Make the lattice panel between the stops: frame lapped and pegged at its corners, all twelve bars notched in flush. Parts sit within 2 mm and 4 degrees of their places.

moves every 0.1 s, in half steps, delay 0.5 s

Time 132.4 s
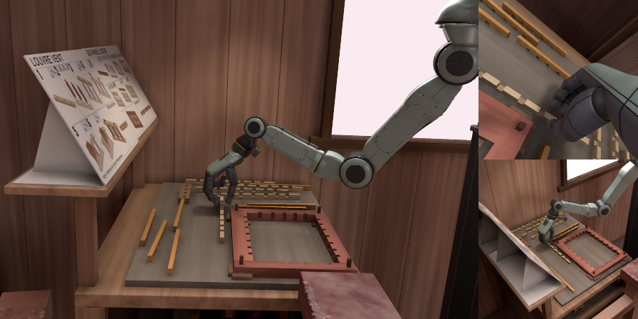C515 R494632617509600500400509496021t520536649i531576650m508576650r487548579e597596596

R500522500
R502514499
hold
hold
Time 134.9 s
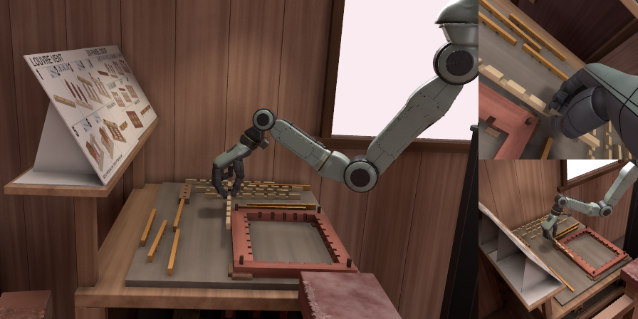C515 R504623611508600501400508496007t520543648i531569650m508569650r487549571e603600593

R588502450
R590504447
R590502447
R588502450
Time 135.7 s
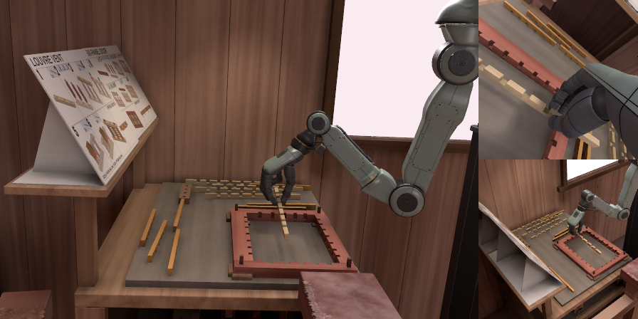C515 R540622591508600501400508496007t520543648i531569650m508569650r486552567e631612582

R518512490
hold
R500502500
hold
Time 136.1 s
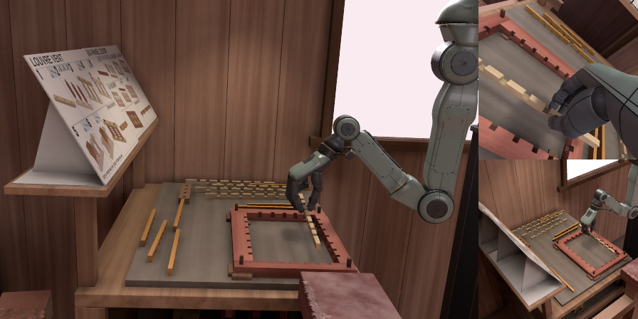C515 R558623581508600501400508496007t520543648i531569650m508569650r486552567e650614577

R502504499499500503500
R502518499495496510500
R504534501494494519500
R504528501495496515500
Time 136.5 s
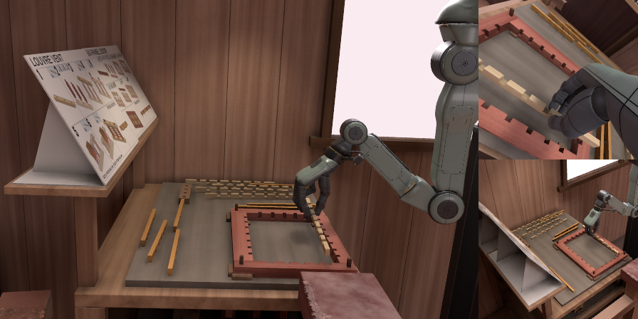C515 R562625579509600500400509496007t520543648i531569650m508569650r486552567e657614576

R502516499
R500510500
R500510500
R500510500
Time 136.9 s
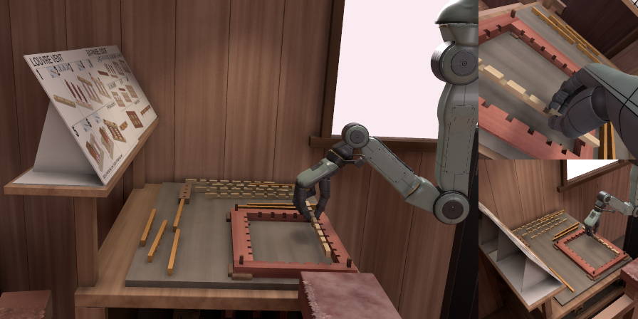C515 R562628579504600498400504494007t520543648i531569650m508569650r486552567e661614576

R500510500
R500506500
R500502500
hold
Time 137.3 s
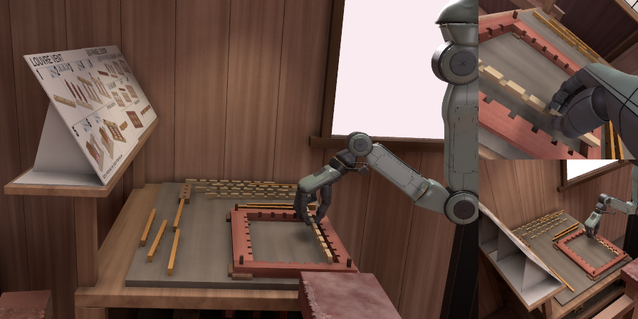C515 R562632579499600497400499493007t520543648i531569650m508569650r486552567e669613574

hold
R500502500
R500506500
R500506500
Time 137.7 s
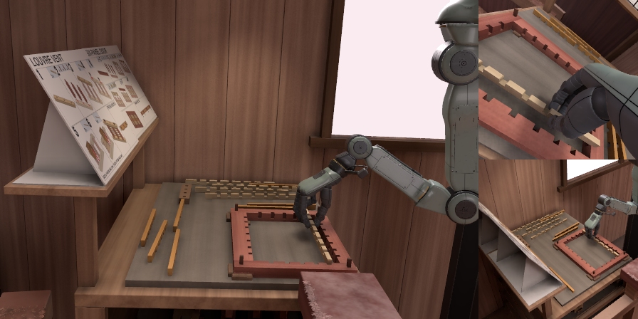C515 R562633579499600497400499493007t520543648i531569650m508569650r486552567e669612574

hold
hold
hold
R500506500e502506499
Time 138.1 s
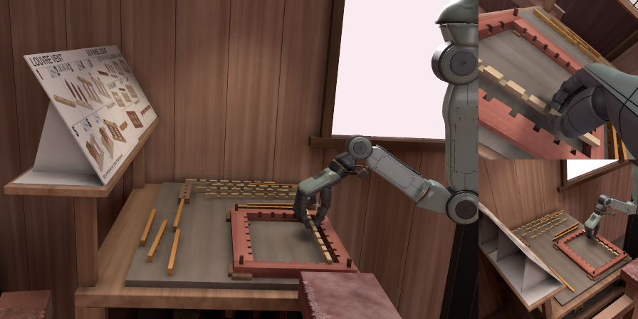C515 R562634579499600497400499493007t520543648i531569650m508569650r486552567e670612574

R500514500e502516499
R500516500e502518499
Re502510499
hold
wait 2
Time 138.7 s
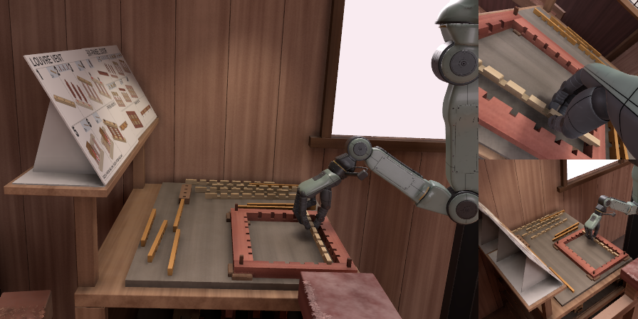C515 R562635579499600497400499493007t520543648i531569650m508569650r486552567e670613574

Rt500506498i499496499m500497499
Rt500502500i500499500m500499500
Rt500499500i500501500m500501500
hold
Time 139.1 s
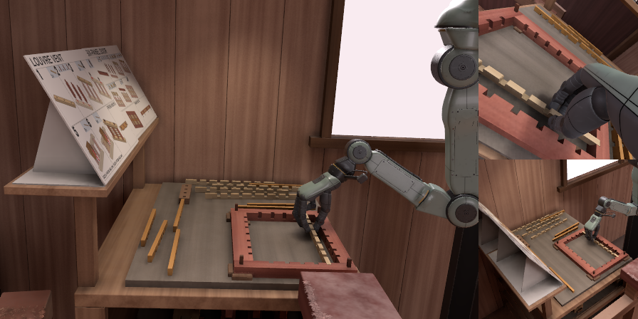C515 R562637579499600497400499493007t520543648i531569650m508569650r486552567e670615574

Rt500499500i500501500m500501500
Ri500501500m500501500
Rt500498500i500503500m500503500
Ri500502500
Rr500499502
Rt500499500i500501500m500501500r500498506
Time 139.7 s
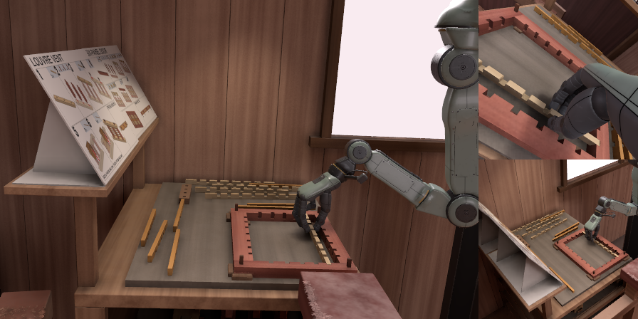C515 R562637579499600497400499493010t519541649i531571650m508570650r486552567e670615574

R500494500m500501500
R498472505500502500500t500499500r500498504
R493454515500508500500r500499503
R478462541500518500500t500499500r500499505
R466480565500530500500r500499505
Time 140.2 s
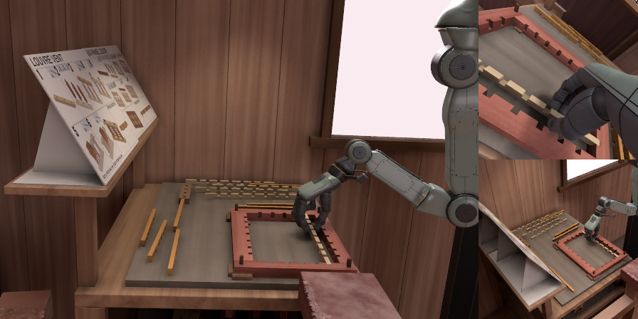C515 R562637579499600496400499493014t519540649i531573650m508573650r487552568e670615574

R459494578500536500500
R458498580502536499500r500500502
R458500580502536499500
R458500578502536499500r500500501
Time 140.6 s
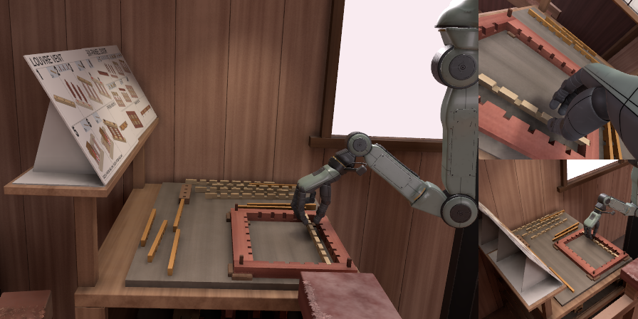C515 R560629583499600496400499500016t519539649i531574650m508574650r487549575e664616574

R458500578504538499500
R458500580504538501500
R460500580503536501500
R459500578502536499500
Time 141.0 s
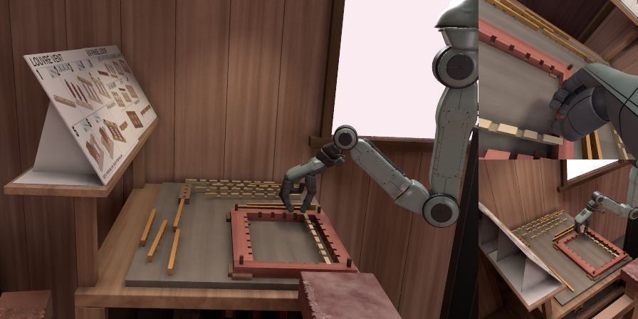C515 R551629600498600496404499527017t519538649i531574650m508574650r487549579e652617577

R458500580502538499500
R458500580502538499500
R458500578502536499500
R458500578504536499500
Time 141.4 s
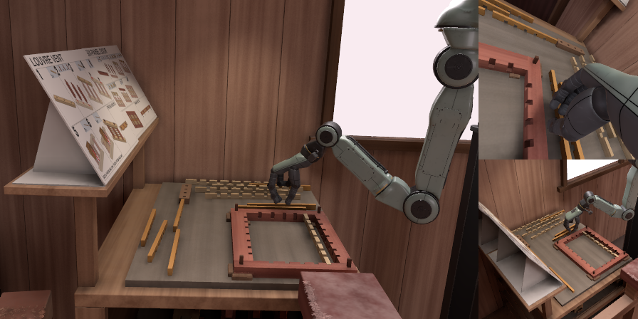C515 R541629618498600498415499553017t519538649i531574650m508574650r487548579e640616581

R458500580504538499500
R458500578503536501500
R458502578503536501500
R458502578502538499500
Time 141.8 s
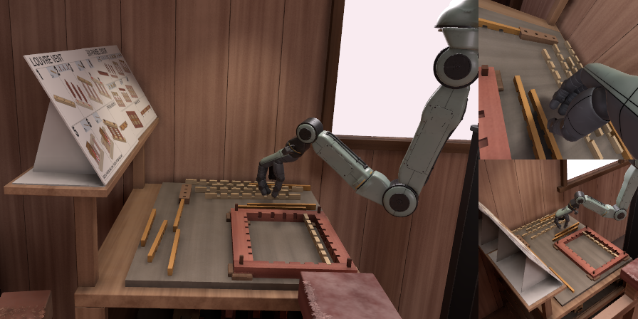C515 R533629633499600498431500572017t519538649i531574650m508574650r487548579e629614586

R458500578502536499500
R458502578502536499500
R461506575502534499500
R466510565503530501500
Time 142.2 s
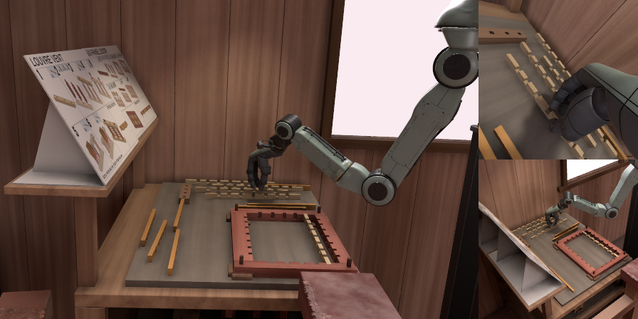C515 R522629653499600499457500590017t519538649i531574650m508574650r487548579e611607595

R474516547503522501500
R484520527502514499500
R493514511
hold
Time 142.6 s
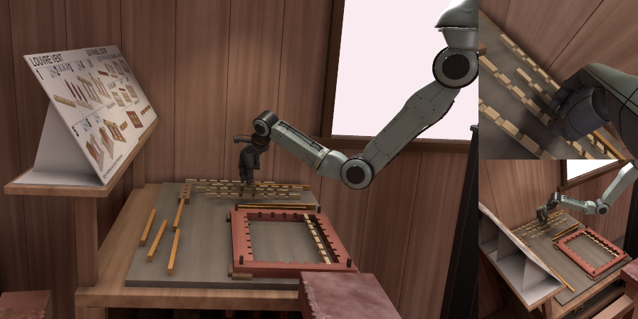C515 R513629671500600499483501599017t519538649i531574650m508574650r487548579e596596605

hold
R500502500
R498512501
R498524501
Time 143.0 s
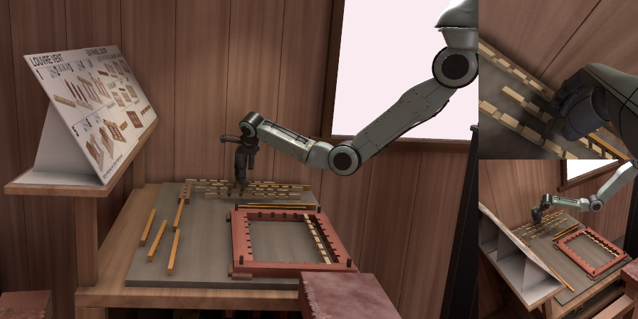C515 R509633678500600500495500600017t519538649i531574650m508574650r487548579e591591608

R499526498
R499522498
R502512499
R502504499
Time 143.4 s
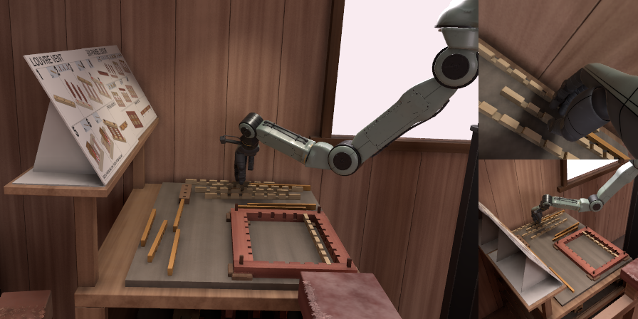C515 R509634678500600500495500600017t519538649i531574650m508574650r487548579e591591608

hold
Rt500501500i500498500m500498500
Rt500505500i500495500m500495500
Rm500495500
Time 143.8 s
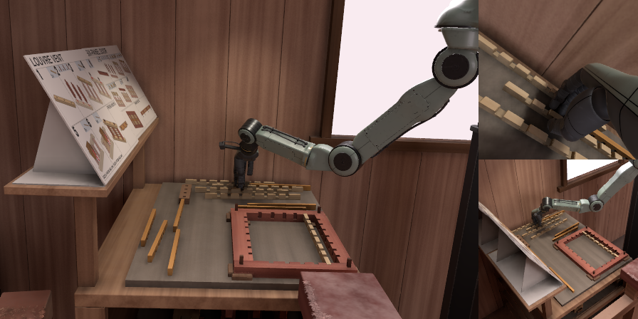C515 R509638678500600500495500600017t519538649i531574650m508574650r487548579e591591608

Rt500505500i500495500m500495500
Rt500499500i500495500m500499500
Rt500503499i499498499m500498499
Rt501508497i499498498m500497498r500500497
Rt501512496i499497498m500496497r500500496
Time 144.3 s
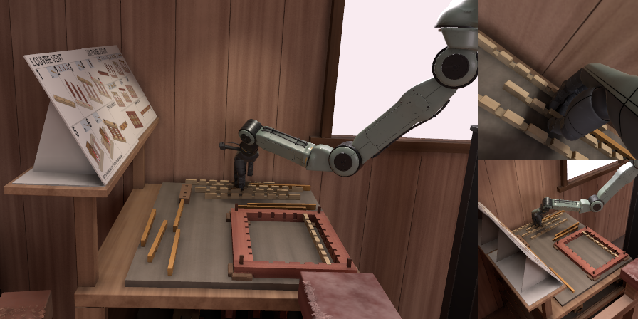C515 R509638678500600500495500600010t519542649i531570650m508570650r487548579e591591608

R500494500t501511497m500496498
R500468500t501509498r500500497
R501444496500498500500r500500497
R509446471500486500500m499495498r500500497
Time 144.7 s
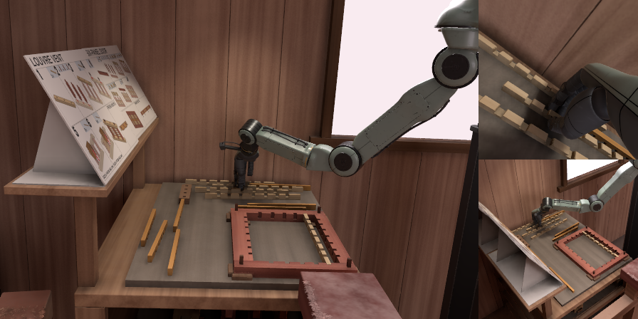C515 R509638678500600500495500600008t519542649i531569650m508569650r487548579e591591608

R519464445500474500500r500501497
R525484428500468500500r500501497
R526494423500464500500
R526500423499462498500r500501497
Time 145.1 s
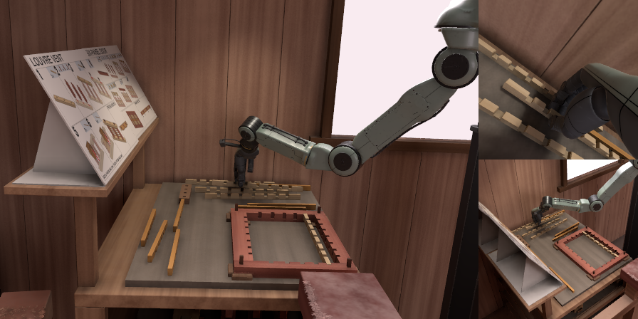C515 R509632677500600500494500600007t519543648i531569650m509569650r487548574e591591608

R524500424497462499500
R524500424497464499500
R526500423500464500500r500502499
R526500423500462500500
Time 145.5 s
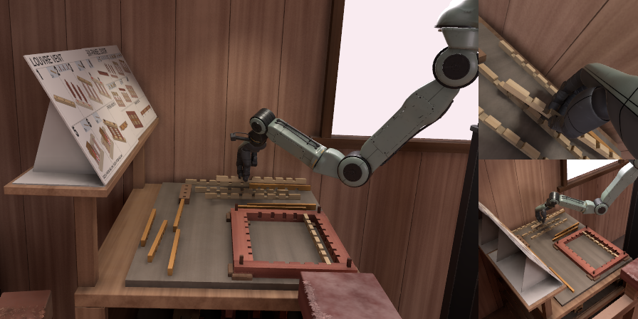C515 R514627663499600501471499596007t519543648i531569650m508569650r487549571e601600601

R526498423497462499500
R527498425497464499500
R526500423497464499500
R524500424497462499500
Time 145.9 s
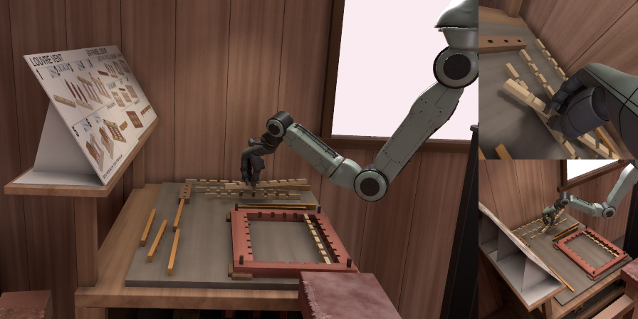C515 R519626649499600501449499586007t519543648i531569650m508569650r487550568e609606595

R524500424497462499500
R526500423500464500500
R526500423500464500500
R526500423497462499500
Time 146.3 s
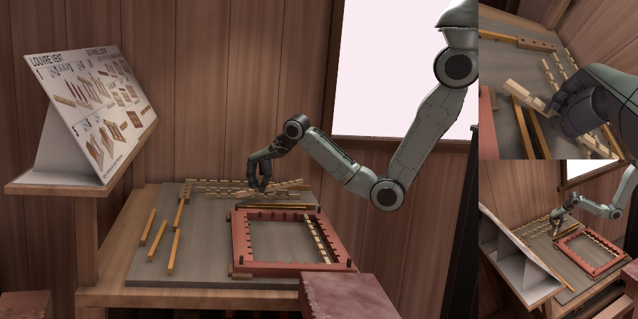C515 R526626630499600501425499566007t519543649i531569650m508569650r487552568e622612588

R526498423497462499500
R525498421497464499500
R525500421497464499500
R528500412497466499500
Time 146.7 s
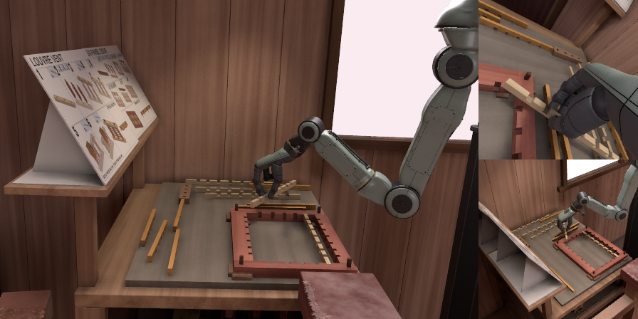C515 R532626613499600501409499542007t519543649i531569650m508569650r487552568e632615583

R532498404498470501500
R533498401498476501500
R535498399499484498500
R534500397
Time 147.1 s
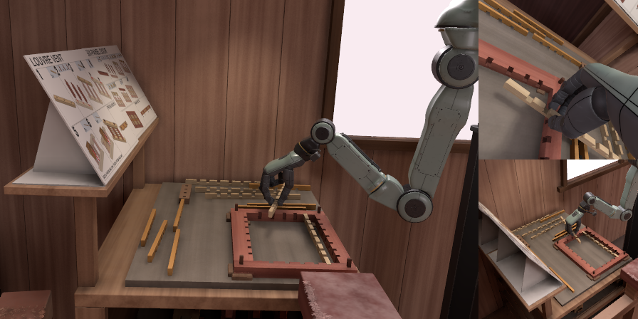C515 R538625596499600500401499515007t519543649i531569650m508569650r487552568e639616580

R533500400497498499500
R533498400
R531498407
R525498426
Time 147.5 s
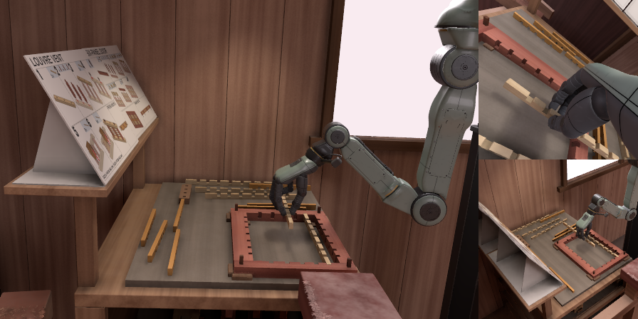C515 R545625577499600500400499498007t519543649i531569650m508569650r487552568e645616578

R518498447
R508500474
R502500493
hold
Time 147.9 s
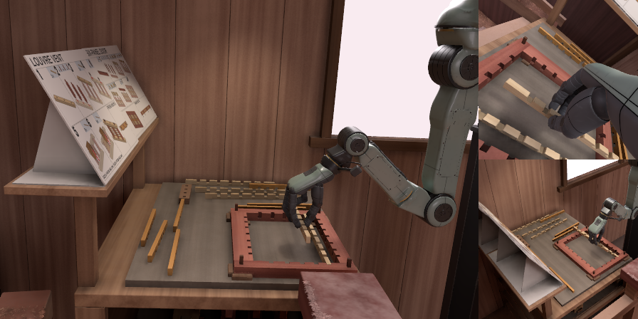C515 R553624552500600500400500496007t519543649i531569650m508569650r487552568e651617577

hold
R499518498505498502500
R501534496510498505500
R501528497508498506500
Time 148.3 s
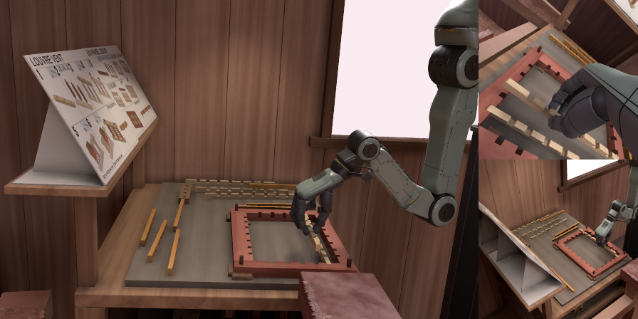C515 R556624545500600500400500496007t519543649i531569650m508569650r487552568e651617577

R502516499
R500510500500500500500
R498510501
R498510501
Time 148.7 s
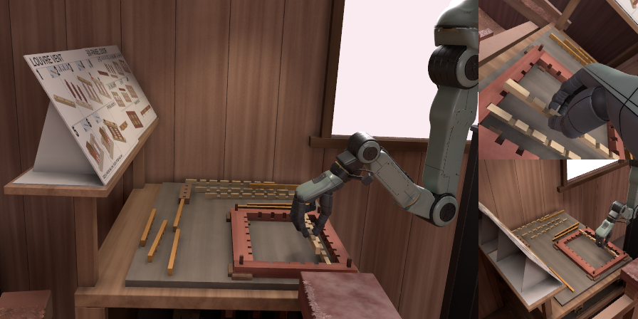C515 R556628545498600503400498495007t519543649i531569650m508569650r487552568e654617578

R500510500
Rt500509497
hold
hold
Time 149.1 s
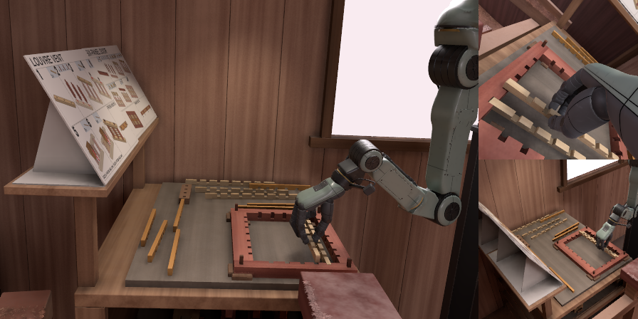C515 R556631545497600505400497495007t519543649i531569650m508569650r487552568e655617579

R500506500
R500510500
R500512500
R500512500
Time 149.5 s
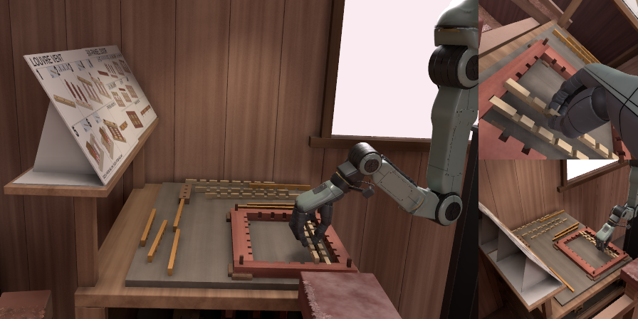C515 R556632545497600505400497495007t519543648i531569650m508569650r487552568e656616579

R502512499
R502510499t500506498i499497499m500496498
R500506500t500502500i500499500m500499500
Rt500499500i500501500m500501500
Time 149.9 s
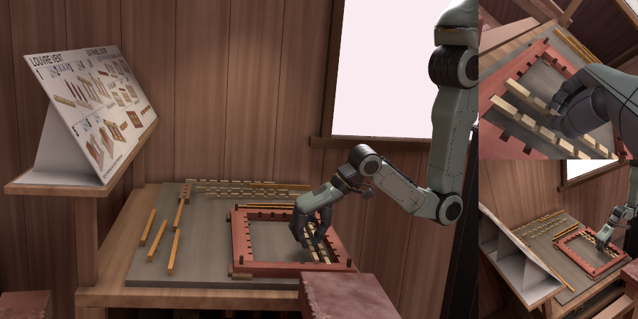C515 R556634545497600505400497495007t519543648i531569650m508569650r487552568e657616580

hold
Rt500499500i500501500m500501500
Rt500498500i500501500m500501500
Rt500496500i500503500m500503500
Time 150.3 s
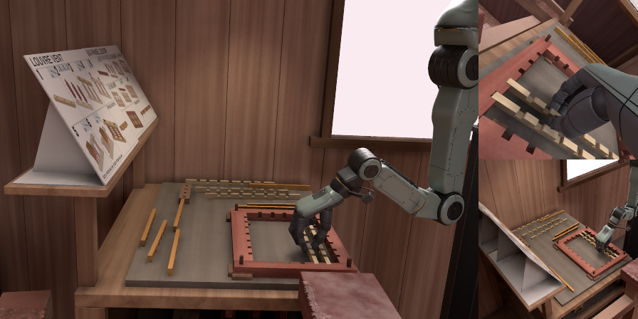C515 R556636545497600505400497495008t519543648i531569650m508569650r487552568e658616580

hold
Rt500495500
hold
Rt500495501
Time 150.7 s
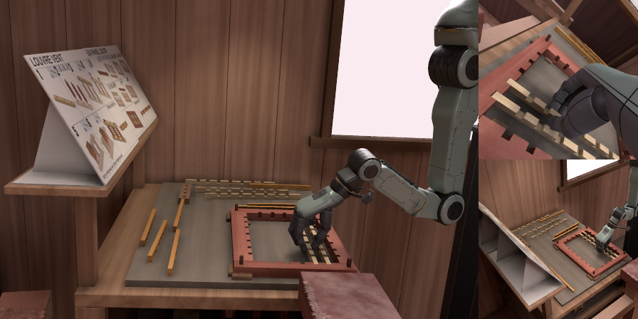C515 R556636545497600505400497495010t519542648i531571650m508571650r487552568e658616580

R498500501t500494502
R496494501
R498474505t500495501
R496456514501506502500t500495501i500501500m500501500
R490464539500518500500t500499500i500502500m500502500r500498505
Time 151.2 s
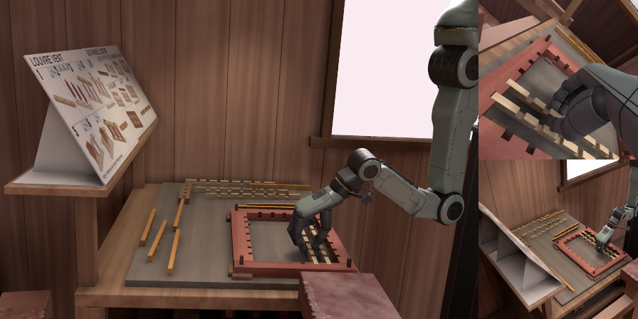C515 R555636545497600505400497495014t519541647i531574650m508574650r487552568e658616580

R481480568499528498500t500501500r500497508
R478492584499532498500r500497508
R478498588500534500500r500499506
R479500590500536500500r500499504
